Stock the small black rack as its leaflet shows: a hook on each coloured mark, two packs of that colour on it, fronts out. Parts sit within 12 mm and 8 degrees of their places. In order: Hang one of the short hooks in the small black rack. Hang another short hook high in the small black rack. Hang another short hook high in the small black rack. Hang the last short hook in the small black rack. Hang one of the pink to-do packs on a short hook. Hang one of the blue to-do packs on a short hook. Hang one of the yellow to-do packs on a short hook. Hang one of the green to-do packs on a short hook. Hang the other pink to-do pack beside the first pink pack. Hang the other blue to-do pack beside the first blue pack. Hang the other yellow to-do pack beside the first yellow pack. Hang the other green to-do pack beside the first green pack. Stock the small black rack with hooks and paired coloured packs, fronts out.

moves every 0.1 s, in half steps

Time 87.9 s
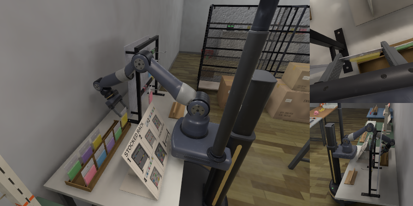C532 R457645454558580485470503405081e493552439

R539400475532542528500
R558398463530546529500
R574406460526548528500
R589422468521550524500
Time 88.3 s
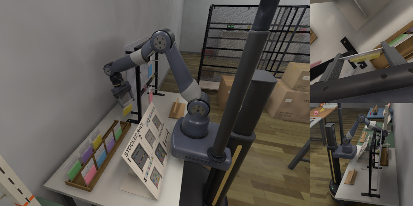C532 R469622447533594490436514424081e520526430

R601432482518556524500
R609450501513560521500
R609466517510562518500
R601478532505564515500
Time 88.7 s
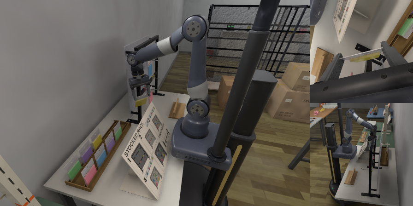C532 R489612446514599490411508455081e552513422

R593488544502564511500
R584496555501564510500
R576498561498564510500
R570500569494564508500
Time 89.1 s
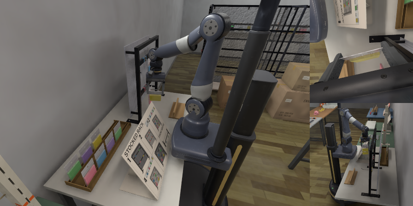C532 R508610456499599488400499502081e566512414

R562502576492564509500
R559504584491564511500
R556506589489564512500
R554508599489564512500
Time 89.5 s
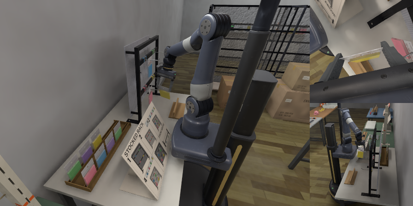C532 R523610474482597485417493555081e564512417

R553510608489562515500
R551512617489560515500
R549516624490560516500
R543522627490558516500
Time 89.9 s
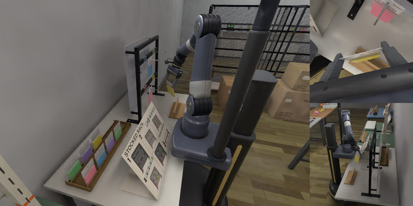C532 R533613499464593489451491587081e563514434

R539526628490556513500
R528528634491556511500
R515528634491554508500
R496522633491552502500
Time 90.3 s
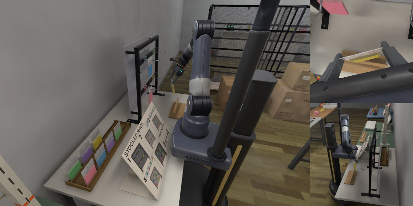C532 R539618526454589499491497600081e565521456

R480514628493550498500
R471502604497542497500
R472494574500530497500
R481494540500516497500
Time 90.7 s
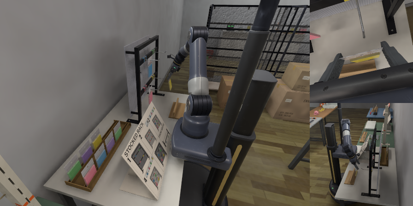C532 R535619548457590510522500597081e563528468

hold
hold
hold
hold
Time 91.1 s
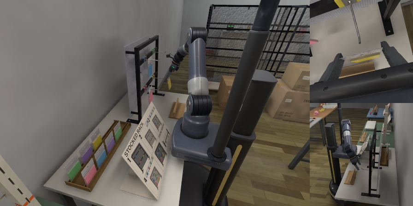C532 R534619550458590511525500597081e562529468

R489504502498500491500
R477510507496500483500
R474514507497500484500
R478512505498500491500
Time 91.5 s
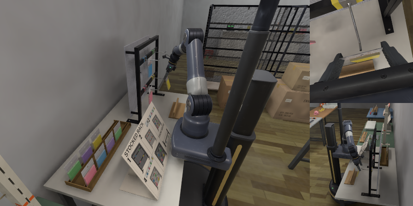C532 R529621551466594509525500597081e559531470

R484512503500500500500
R486514502501500504500
R486514502501500504500
R484512503502500506500
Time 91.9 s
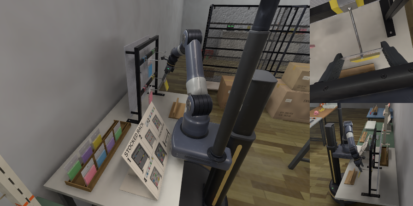C532 R526625552464593509525500597081e557532472

R484510503505500512500
R481510503504500517500
R477506504507500526500
R474500507508500530500
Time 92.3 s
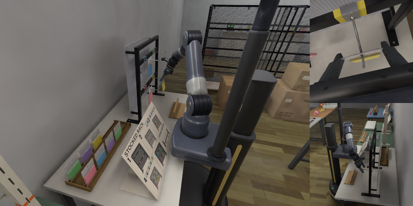C532 R521627554450586513525500597081e558533474

R470496508507500526500
R462498509504500517500
R458500510503500510500
R462500509502500509500
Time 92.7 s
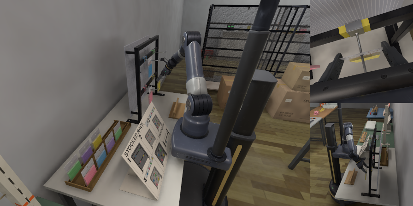C532 R514626555441579515524500597082e558535476

R477500504502500506500
R493498501
hold
hold
R500498497500500500506
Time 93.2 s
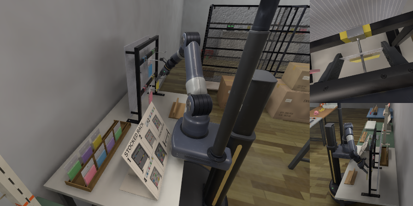C532 R512626556439578515524500597082e557536477

hold
hold
R499498496
hold
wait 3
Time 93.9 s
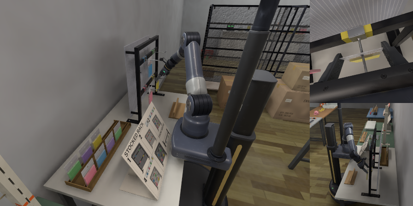C532 R511626556439578515524500597082e557536476

R500498500500500500517
hold
hold
hold
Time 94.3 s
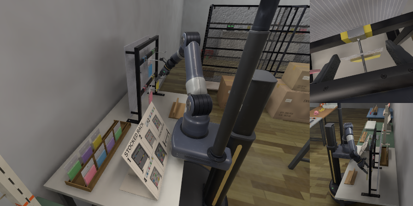C532 R511626556439578515524500597099e557536476

hold
hold
hold
hold
R522484492
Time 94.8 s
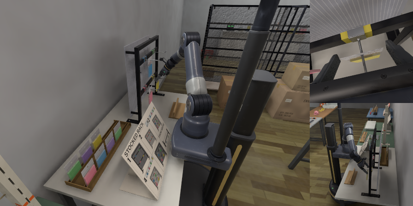C532 R512626556439578515524500597099e557536476

R547470484501498502500
R569464473508488506500
R577466458513476510491
R571464426518462508500
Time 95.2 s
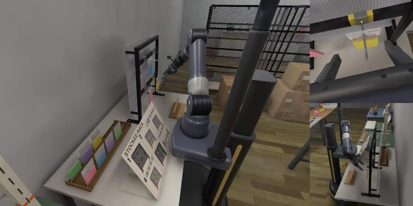C532 R526619549434574513512494599090e564531471

R552460395521452503500
R519464375522450495500
R490470366521450490500
R470476364515450487500
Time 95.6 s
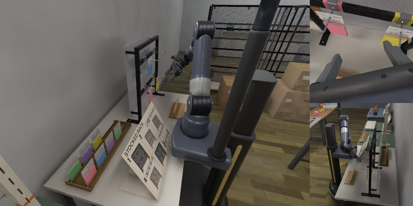C532 R530612526433574502481480596090e567521455

R461480365514448485500
R454486370514448483500
R450490371514448483500
R449492373516446481500
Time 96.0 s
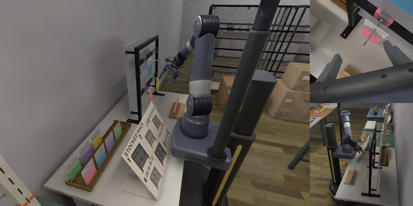C532 R522609498444582488444474579090e563514435

R449494373516444481500
R447494374517440483500
R447494380518438484500
R445494387518436487500
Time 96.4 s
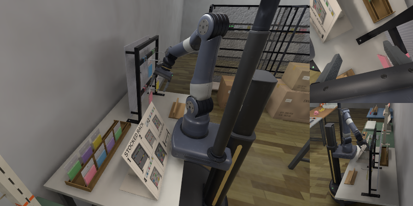C532 R509608468465591479411475538090e564512418

R443494394516434491500
R438496400513434491500
R431496404511434491500
R424500412506434492500
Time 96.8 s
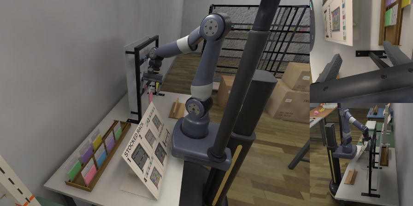C532 R496607446483595475403480489090e566512415

R420506419504434489500
R413518427498434483500
R408532436495436478500
R406550452492438475500
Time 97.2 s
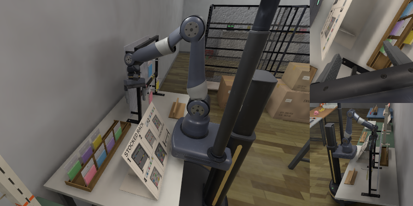C532 R478612432510596472417493445090e546514423

R409566468489442472500
R412580486487444469500
R416590498485446468500
R420594508485448471500
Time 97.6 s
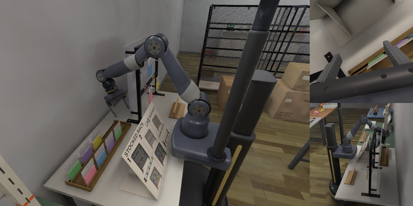C532 R459630429544586475447502415090e509533428

R425588514486450475500
R434568512489456481500
R447546506491466489500
R473520502495482497500
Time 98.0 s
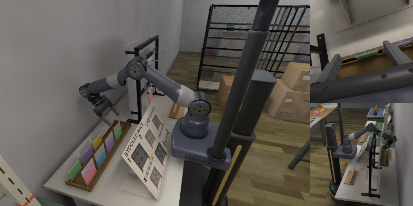C532 R446642431560578483472500404090e486559428

R494506502
hold
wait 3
R501498502
R503498503
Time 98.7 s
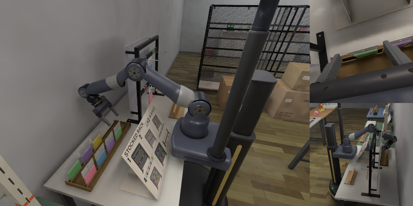C532 R445643431561578484474500403090e485561428

hold
R503498503
hold
hold
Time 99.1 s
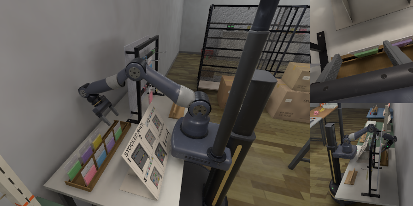C532 R445643432561578484474500403090e485561429

R513526497
R520550493500500497500
R523556493
R519548494
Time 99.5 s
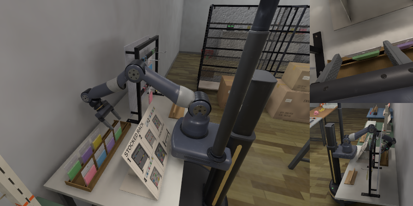C532 R448652430562577484474500403090e484564428

R513530497
R507514499
hold
hold
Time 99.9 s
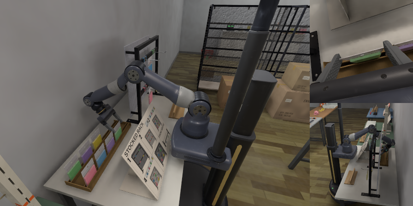C532 R450656430562577484474500403090e483564428

R503498500498500501496
hold
R501498502500500500496
hold
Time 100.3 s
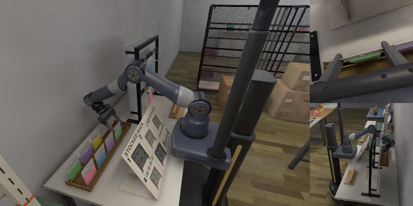C532 R450656430561577483474500403082e484564428

R503500500501500502496
hold
R503498500500500500500
hold
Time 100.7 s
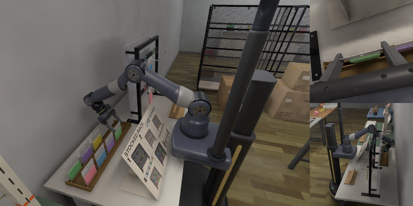C532 R450656430561577484474500403081e484564428

R500498500500500500496
hold
hold
R503472500
R503444500500502500500
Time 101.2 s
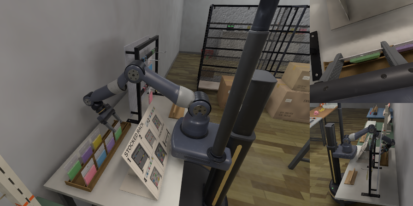C532 R450654430561577484474500403081e484563428

R507424502504512502500
R512414505511526504500
R524396500515538505500
R536380496516544507500
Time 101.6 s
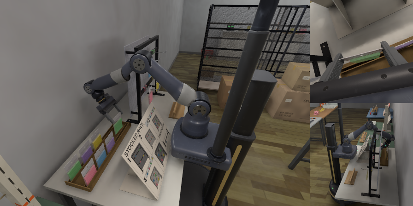C532 R453635430556580479458506410081e493549429

R547376494515544508500
R556378494514544507500
R564388498514542507500
R571392502512542508500
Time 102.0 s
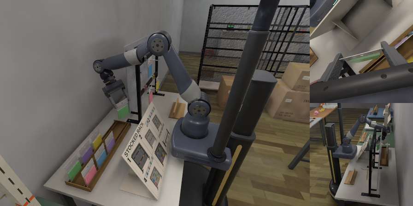C532 R464610429542586472430511429081e515528427

R580396510509546508500
R587404518508548506500
R591414530508552506500
R592422537507556508500
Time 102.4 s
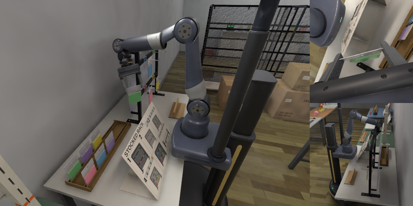C532 R482589433525590466409510460081e543515424

R593430547505560506500
R592436558505564506500
R584442567505564506500
R574450574504564505500
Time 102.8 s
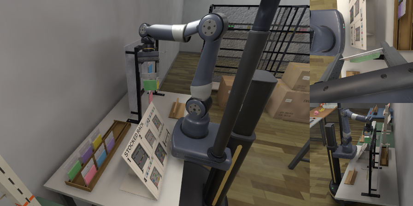C532 R500577443505592462400506500081e565512415

R567454584503566503500
R564458593503566503500
R562460603504566502500
R560462612504566502500
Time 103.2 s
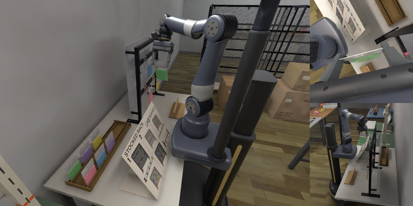C532 R515566463482593468416502554081e568512410

R558468619503564503500
R556472626501562504500
R553480629501558502500
R551486630501554502500
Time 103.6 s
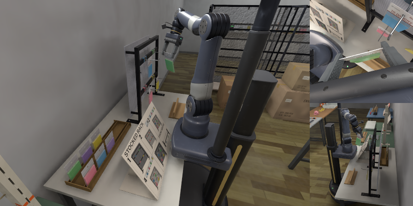C532 R527559489467592481449500586081e564512419

R548492636500554503500
R539498638501552504500
R529506641503550503500
R521514641501550502500
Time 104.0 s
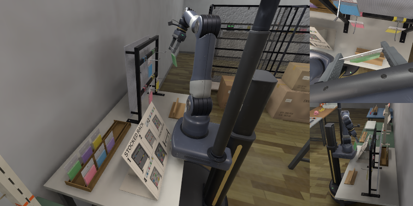C532 R535558518460591495485499599081e564515437

R507520639500548503500
R494524634500546503500
R486524610500538503500
R484520580501528502500
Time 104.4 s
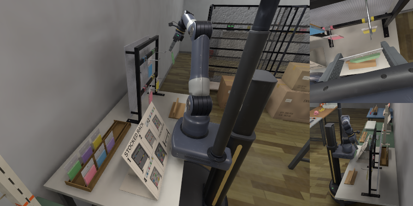C532 R535562545458591508519500598081e563522457

R490510543501516502500
hold
R498500501
hold
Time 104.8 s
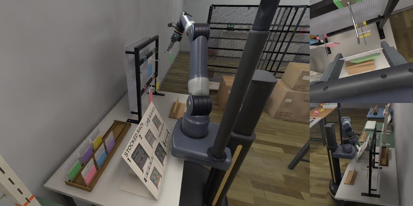C532 R534564550458590511526500597081e563524461

hold
hold
R499500496
R499502496
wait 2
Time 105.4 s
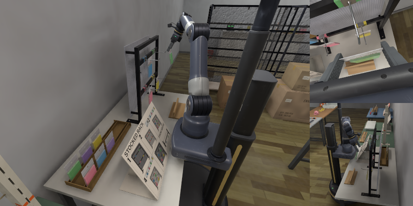C532 R534564550458590511525500597081e562524461

R499498498
hold
R493502501498500494500
R483506502497500487500
R474512504497500484500
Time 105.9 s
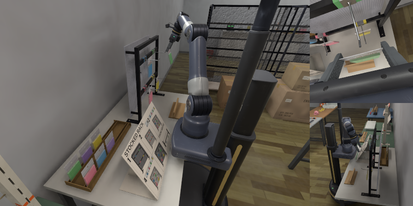C532 R532565550463592510525500597081e561525462

R477514504498500489500
R481514503
R484512503500500503500
R486512502502500506500
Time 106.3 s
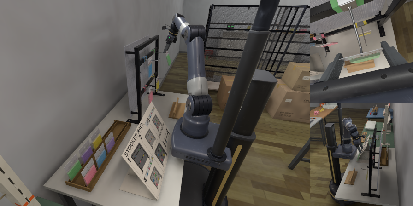C532 R527568551467594509525500597081e558526464

R487514503502500506500
R486512502502500509500
R483510504505500515500
R480506504507500523500
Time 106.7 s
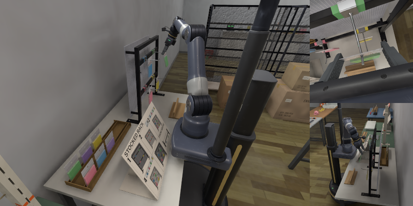C532 R523571553458590511525500597081e559526463

R475502505508500530500
R471498506508500528500
R467498507506502519500
R460498508503500513500
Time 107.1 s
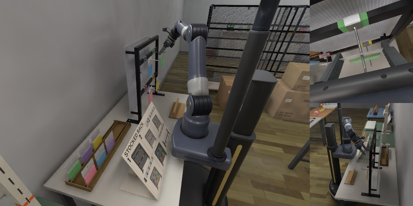C532 R518571554444581515526500597081e560525462

R458500510503500510500
R470500508504500507500
R486500502501500504500
R497498500500500503506
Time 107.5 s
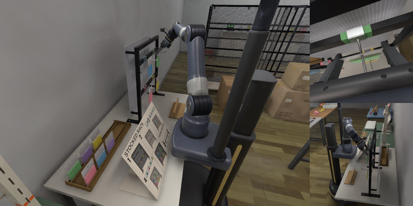C532 R511572556439578516526500597082e558526463

R500498497500500500500
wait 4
R502498499
hold
R502498499
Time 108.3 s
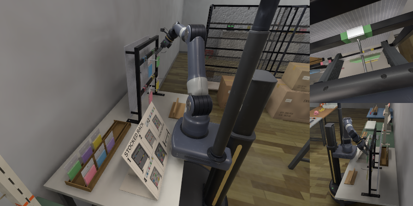C532 R511571556439578516526500597082e558526463

hold
hold
R500498497500500500517
hold
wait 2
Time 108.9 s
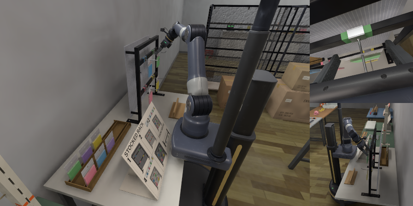C532 R511571556439578516526500597099e558526463

hold
hold
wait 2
R520484493
R542466485
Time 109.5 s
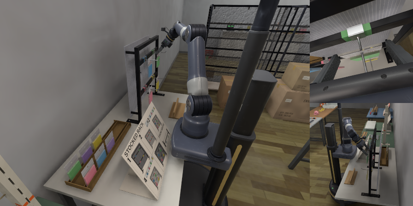C532 R514569555439578516526500597099e559525462

R553444470503496500500
R543430455504492499460
R505416438507486499460
R463412423510480499460
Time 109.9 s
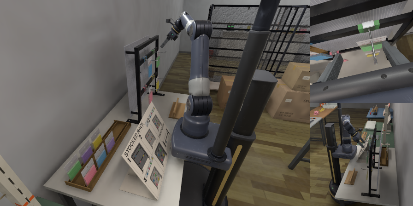C532 R519553544438577515518496598080e562521454

R433418416511476501460
R419430414510476502460
R412444413507476502460
R409452409507476502466
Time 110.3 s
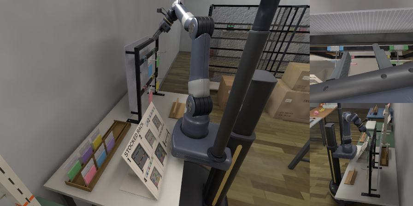C532 R502539525435576509500489599044e559516442

R408460405505476503500
R407468401503476503500
R408480397503474503500
R411490397501474502500
